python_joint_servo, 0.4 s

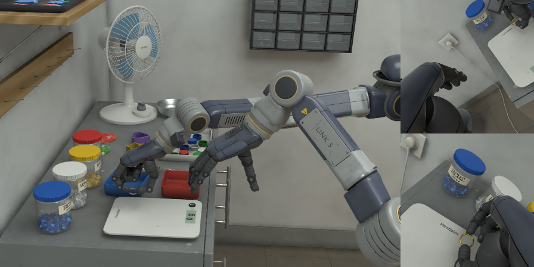R joints -15 87 -62 19 45 -53 36, 757 76 862, 12 15 -98, 99 5 13, 8, tips 18 30 107, 18 62 108, 6 44 67, -10 42 60, -21 40 54. L joints 49 89 -53 93 66 -98 34, 539 256 989, 0 0 -100, -100 0 0, 96, tips 15 12 123, 21 -106 124, 4 -106 125, -13 -107 122, -28 -104 102. Torso joints 415. Camera 553 1213 1481, 4 -93 -37, -100 -5 2
right.servo_j([-0.263, 1.517, -1.087, 0.331, 0.791, -0.930, 0.630])
right.gripper.move(0.008)
right.move_thumb(0.018, 0.030, 0.107)
right.move_index(0.018, 0.062, 0.108)
right.move_middle(0.006, 0.044, 0.067)
right.move_ring(-0.010, 0.042, 0.060)
right.move_little(-0.021, 0.040, 0.054)
left.servo_j([0.863, 1.545, -0.920, 1.627, 1.150, -1.707, 0.585])
left.gripper.move(0.096)
left.move_thumb(0.015, 0.012, 0.123)
left.move_index(0.021, -0.106, 0.124)
left.move_middle(0.004, -0.106, 0.125)
left.move_ring(-0.013, -0.107, 0.122)
left.move_little(-0.028, -0.104, 0.102)
torso.move(0.415)

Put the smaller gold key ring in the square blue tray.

right.servo_j([-0.125, 1.490, -1.075, 0.411, 0.807, -0.871, 0.279])
right.gripper.move(0.005)
right.move_thumb(0.017, 0.031, 0.106)
right.move_index(0.018, 0.059, 0.107)
right.move_middle(0.006, 0.044, 0.068)
